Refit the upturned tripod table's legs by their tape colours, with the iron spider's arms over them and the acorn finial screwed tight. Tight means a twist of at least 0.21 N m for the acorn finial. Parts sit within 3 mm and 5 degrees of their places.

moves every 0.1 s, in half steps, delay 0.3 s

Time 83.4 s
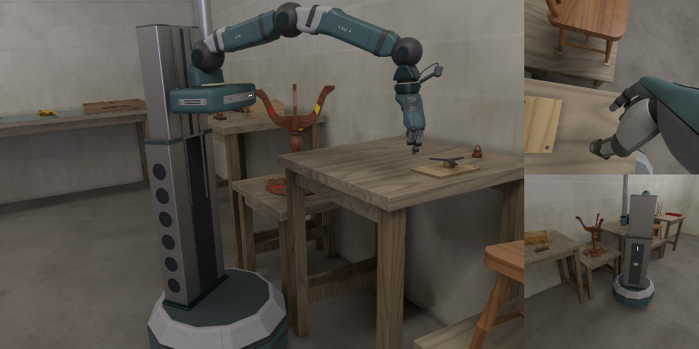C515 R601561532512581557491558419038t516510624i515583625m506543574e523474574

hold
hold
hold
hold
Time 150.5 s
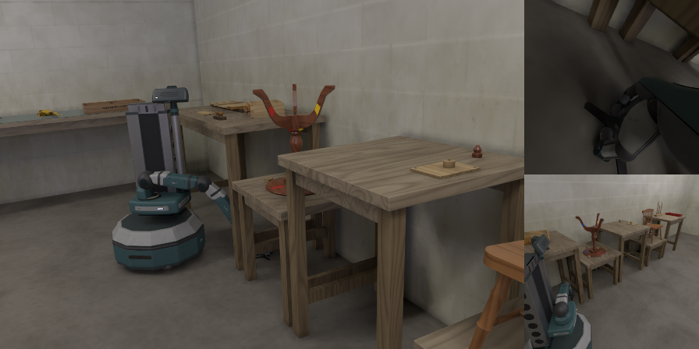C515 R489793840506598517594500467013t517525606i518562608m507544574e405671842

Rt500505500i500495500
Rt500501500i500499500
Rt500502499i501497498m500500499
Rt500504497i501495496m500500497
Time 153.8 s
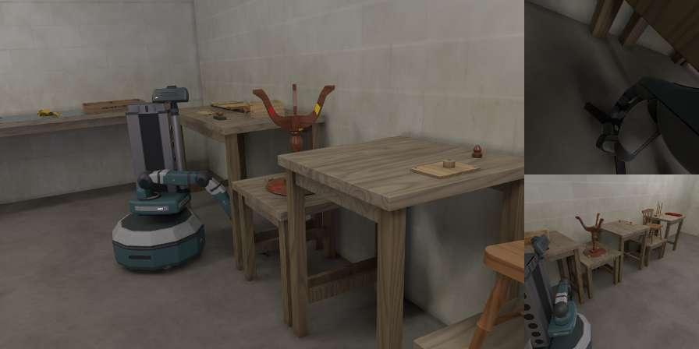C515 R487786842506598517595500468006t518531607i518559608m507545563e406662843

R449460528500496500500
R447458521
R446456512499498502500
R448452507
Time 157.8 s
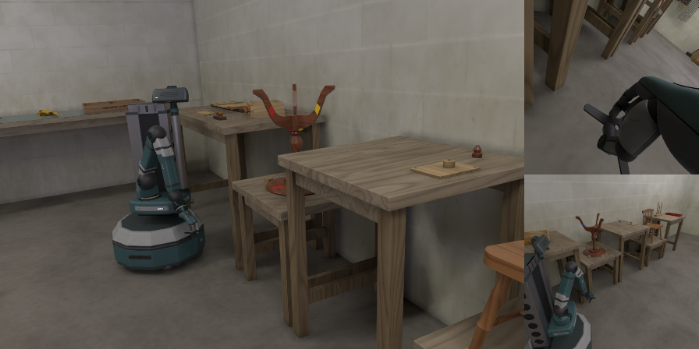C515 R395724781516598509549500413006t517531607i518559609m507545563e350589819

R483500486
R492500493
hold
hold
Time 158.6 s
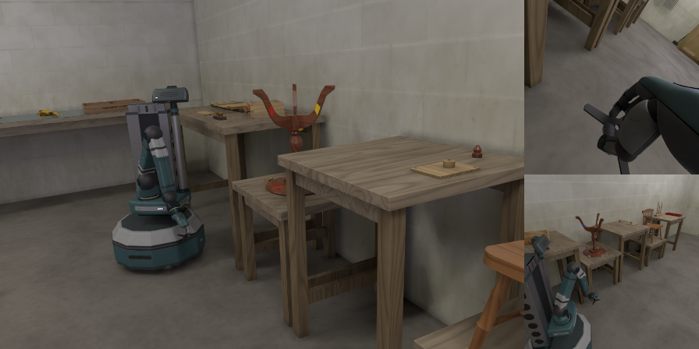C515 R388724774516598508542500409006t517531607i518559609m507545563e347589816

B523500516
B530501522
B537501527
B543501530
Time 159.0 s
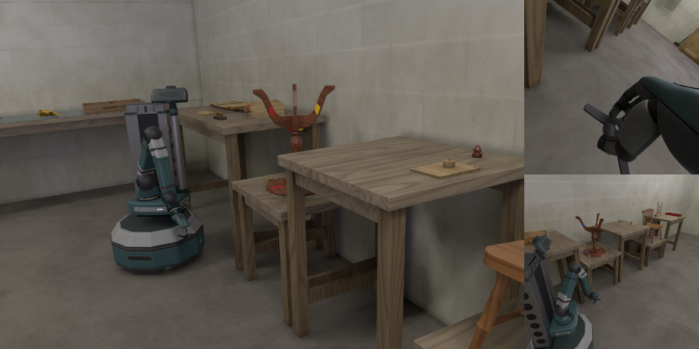C515 R390724770516598508544500410006t517531607i518559609m507545563e348589811

B549501533
B554502538
B559502543
B563503544
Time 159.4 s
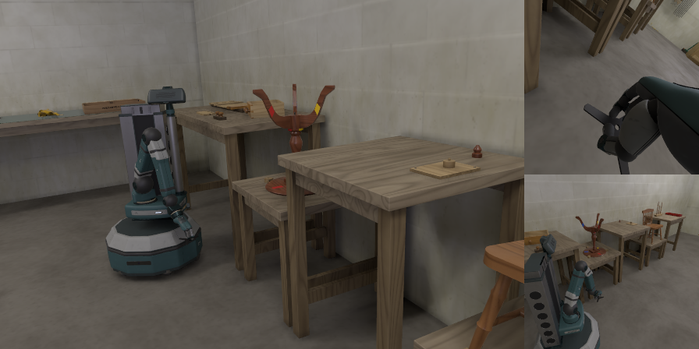C515 R396724759515598509552500414006t517531607i518559609m507545563e350589796

R501500503 B566503546
Rt500502498 B569503548
B571503549
B573504552
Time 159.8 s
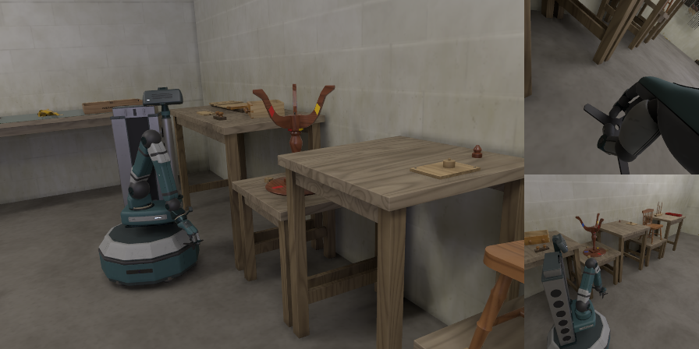C515 R406724743514598511563500422006t517531607i518559609m507545563e356589774

R500498500 B574504552
B574504551
B573504549
R500500500 B571504549
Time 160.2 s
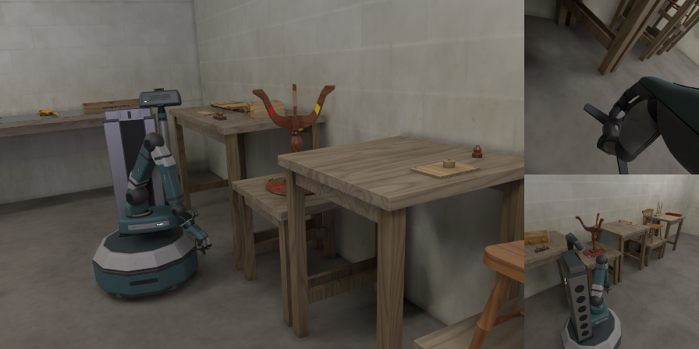C515 R421724727512598514574500433006t517531607i518559609m507545563e367589750

B569503547
B565503545
B562503543
B557503540
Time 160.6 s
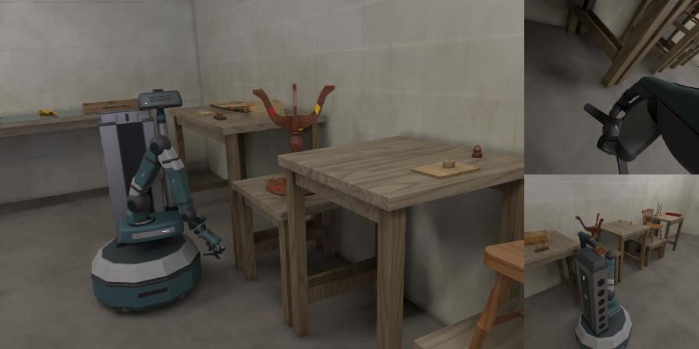C515 R438724712510598515583500444006t517531607i518559609m507545563e381589727

B553502535
B547502531
B541502528
B534501524
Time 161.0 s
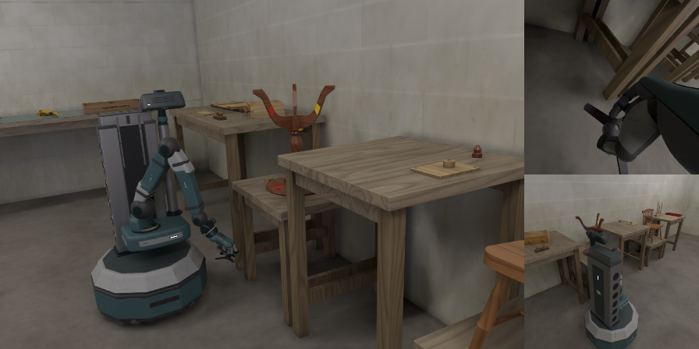C515 R453724703508598516589500455006t517531607i518559609m507545563e394589710

B528501518
R499500497 B521501513
B514501509
B506501504
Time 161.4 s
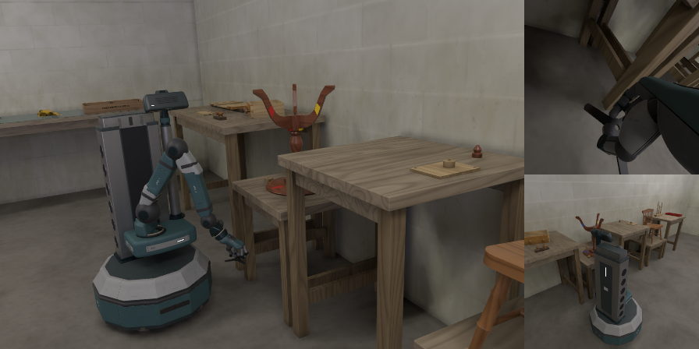C515 R463724698507598517592500462006t517531607i518559609m507545563e404589701

R500498500
hold
hold
hold
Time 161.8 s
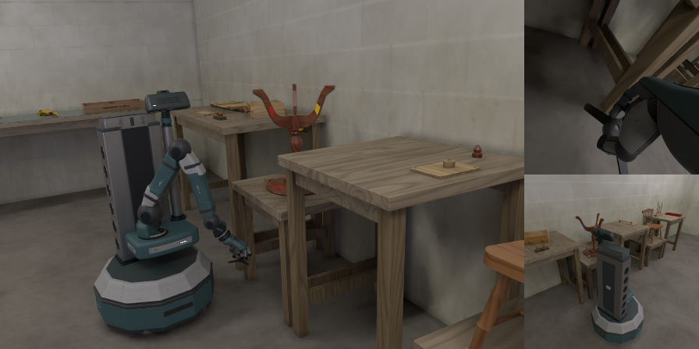C515 R465724696507598517593500463006t517531607i518559609m507545563e406589698

hold
hold
hold
B500500500
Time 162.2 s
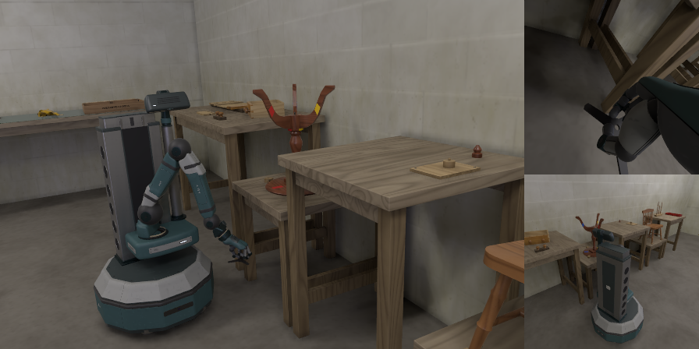C515 R465724696507598517593500463006t517531607i518559609m507545563e406589699

R500496500
R500492500e500492500
R500486500e502484501
R500478500e503478499
R500472500e500472500
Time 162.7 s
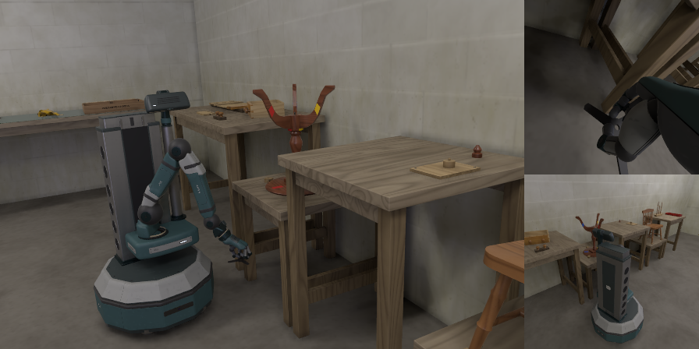C515 R465724697507598517593500463006t517531607i518559609m507545563e406589699

R500466500e500466500
R500460500e498460499
R500452500e494454500
R500448500e489452501
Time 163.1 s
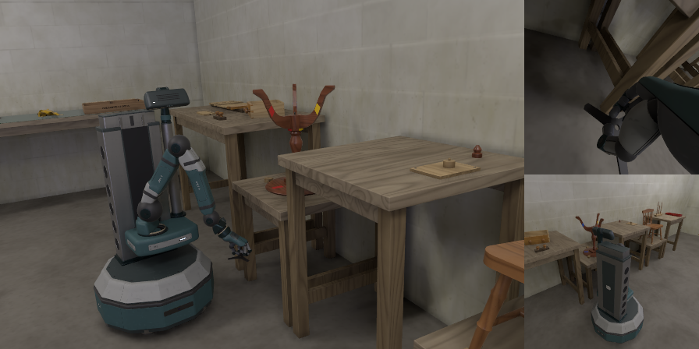C515 R465719697507598517593500463006t517531607i518559609m507545563e406583699

R500452500e494454500
R500456500e498456499
R500458500e500458500
R500458500e500458500
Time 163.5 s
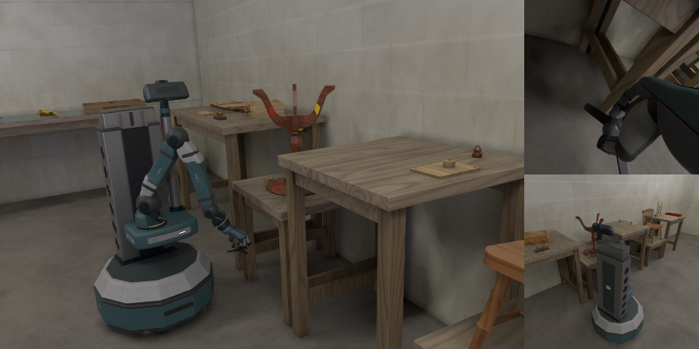C515 R465708697507598517593500463006t517531607i518559609m507545563e404573699

R500458500e500458500
R500458500e500458500
R500456500e498458499
R500458500e500458500
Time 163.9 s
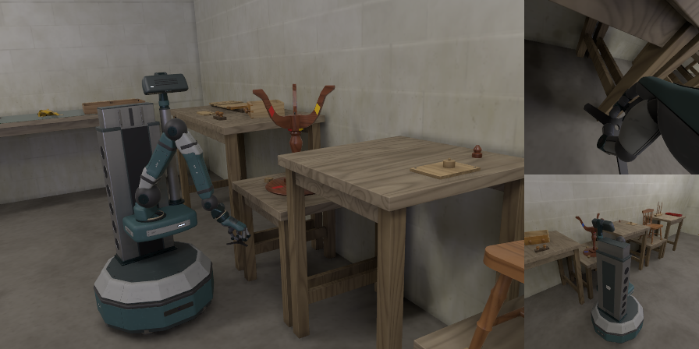C515 R465699697507598517593500463006t517531607i518559609m507545563e404564699

R500458500e500458500
R500460500e500460500
R500460500e500460500
R500460500e500460500
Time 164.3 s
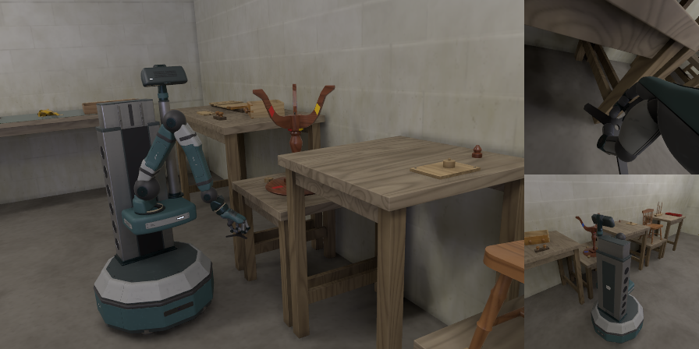C515 R465690697507598517593500463006t517531607i518559609m507545563e404555699

R501460498e500460500
R501460498e500460500
R498460499e500460500
R498458499e500458500
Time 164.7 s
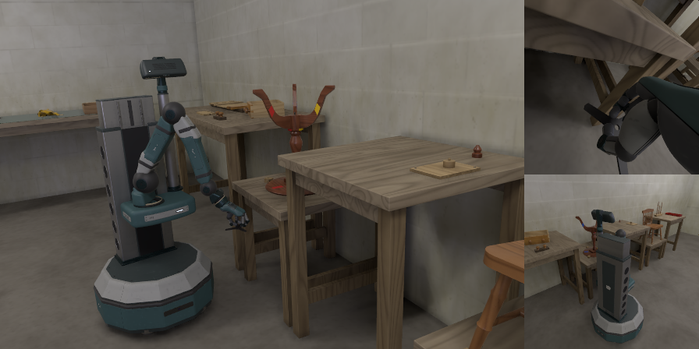C515 R465682697507598517593500463006t517531607i518559609m507545563e404547699

R500458500e502458501
R500456500e500456500
R500456500e500456500
R500454500e498456499
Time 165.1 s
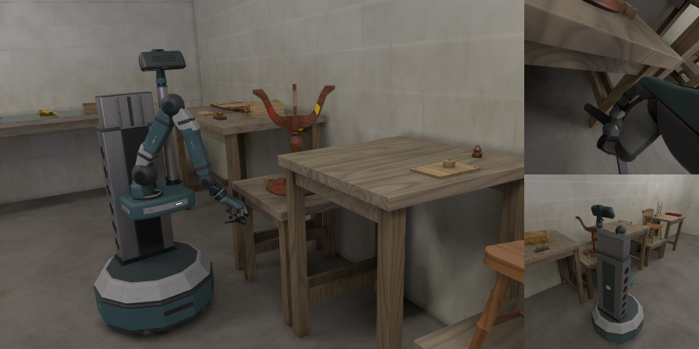C515 R465673696507598517593500463006t517531607i518559609m507545563e404538699

R500458500e500458500
R500460500e502460501
R500458500e500458500
R500458500e500458500
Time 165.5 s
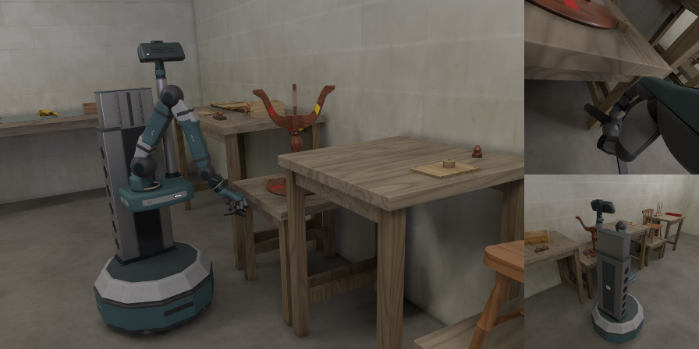C515 R465664696507598517593500463006t517531607i518559609m507545563e404529699

R500456500e500458500
R500456500e500458500
R500456500e500456500
R500460500e502458501
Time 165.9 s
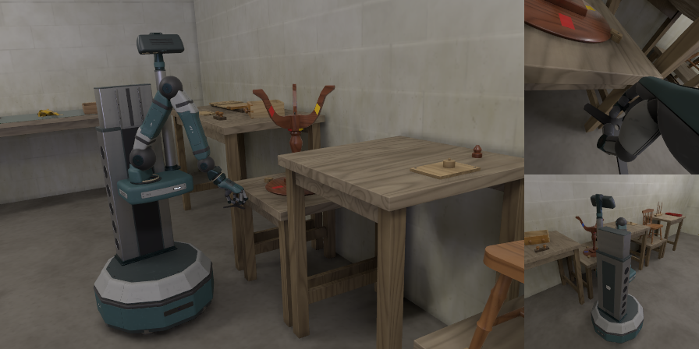C515 R465655697507598517593500463006t517531607i518559609m507545563e404520699

R500460500e502458501
R500456500e500458500
R500454500e496456501
R500458500e500458500
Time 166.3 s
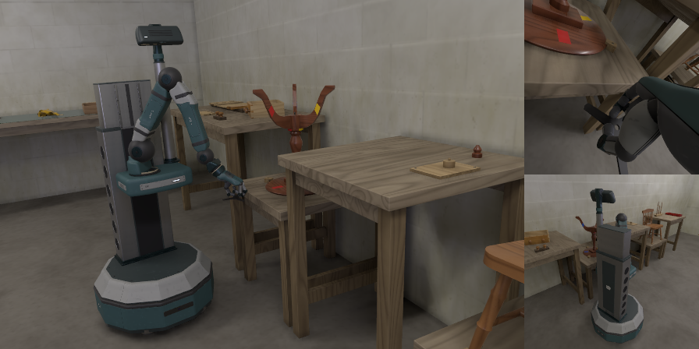C515 R465646697507598517593500463006t517531607i518559609m507545563e404511699

R498458499e500458500
R500456500e500456500
R500456500e500456500
R500460500e504460499
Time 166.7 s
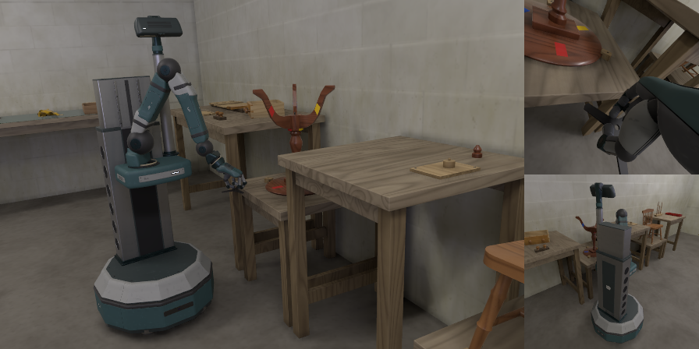C515 R465637697507598517593500463006t517531607i518559609m507545563e404502699

R501466498e509462499
R501472498e511468497
R500480500e506478500
R498486499e502486501
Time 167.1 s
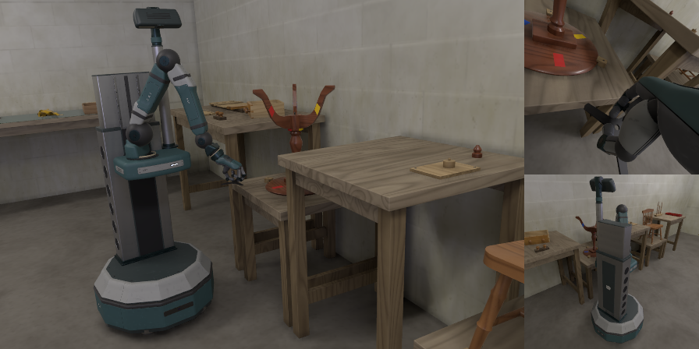C515 R465628697507598517593500463006t517531607i518559609m507545563e405493699

hold
R500496500
Rt501503498
hold
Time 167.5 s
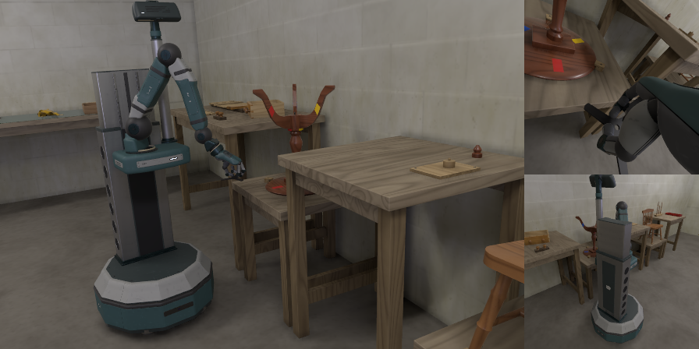C515 R465624696507598517593500463006t517531607i518559609m507545563e406489699

hold
hold
R500496500
R500490500e498490499
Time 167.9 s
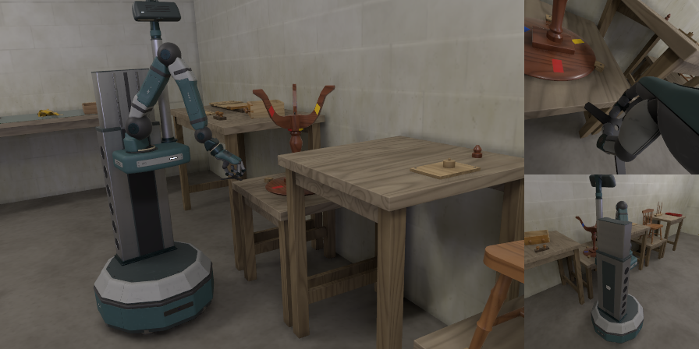C515 R465624696507598517593500463006t518531607i518559609m507545563e406489699

R498482499e500482500
R498474499e500474500
R500468500e500468500
R500460500e500462500
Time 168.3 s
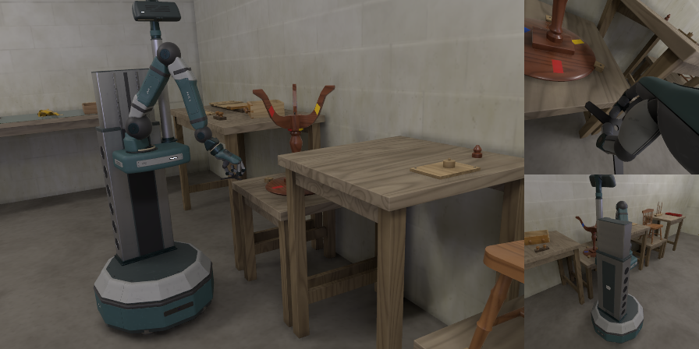C515 R465623697507598517593500463006t518531607i518559608m507545563e406488699

R500454500e496454501
R500446500e489450501
R500450500e491452501
R500452500e496456501
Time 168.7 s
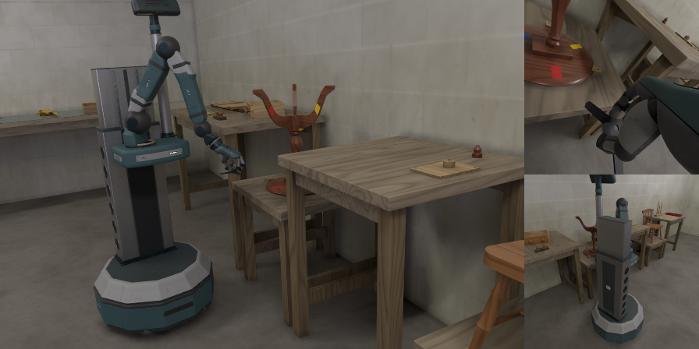C515 R465615697507598517593500463006t518531607i518559608m507545563e405479699

R500456500e500458500
R500458500e502458501
R500458500e500458500
R500456500e498456499
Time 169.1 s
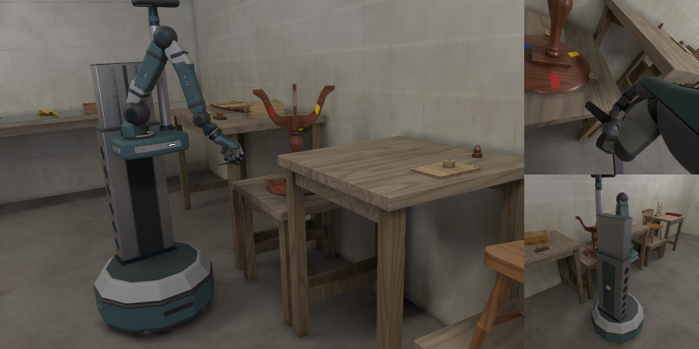C515 R465605697507598517593500463006t518531607i518559608m507545563e404470699

R500458500e500458500
R500458500e498458499
R501458498e498458499
R498458499e500458500
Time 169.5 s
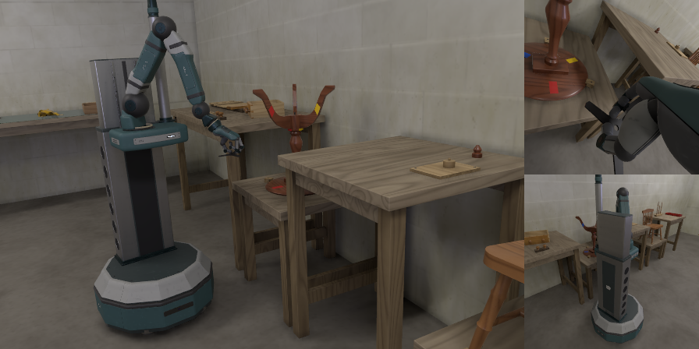C515 R465596697507598517593500463006t518531607i518559608m507545563e404461699

R500460500t498503497e503460499
R500460500e503460499
R500456500e500458500
R500454500e497456501
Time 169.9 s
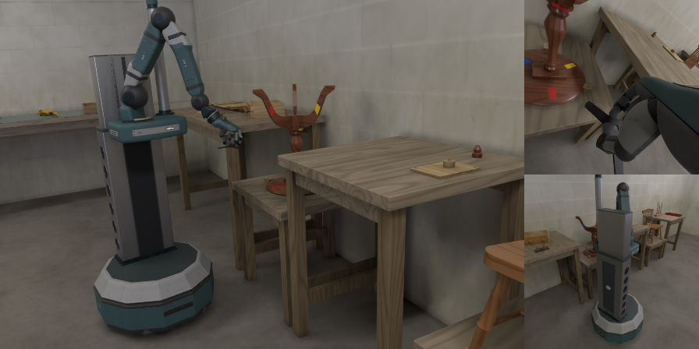C515 R465587697507598517593500463006t518531607i518559608m507545563e404452699

R500456500e498458499
R500460500e500460500
R498462499e503460499
R498458499e500458500
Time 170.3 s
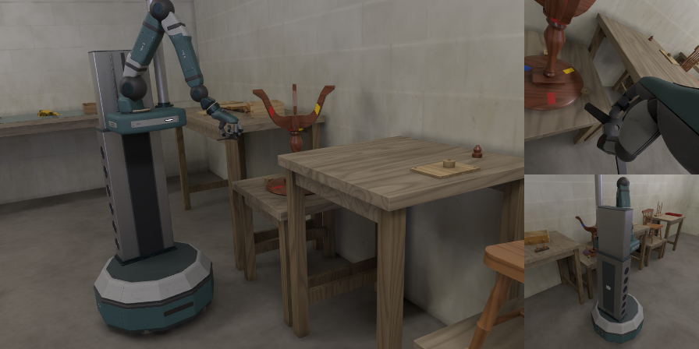C515 R465578697507598517593500463006t517531607i518559609m507545563e404443699

R500456500e498456499
R500456500e498458499
R500458500e500458500
R500458500e502458501
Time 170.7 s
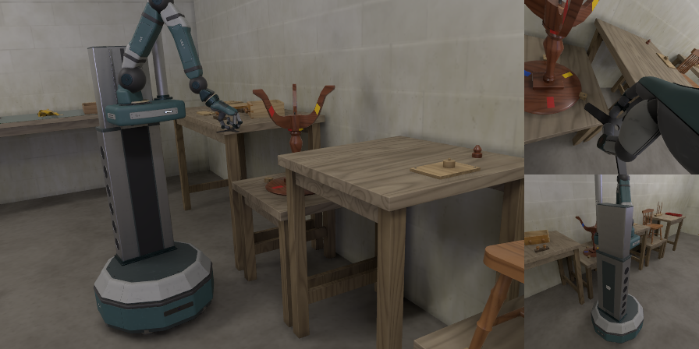C515 R465569697507598517593500463006t517531607i518559609m507545563e404434699

R500458500e502458501
R500458500e500458500
R501456498e498458499
R501458498e500458500
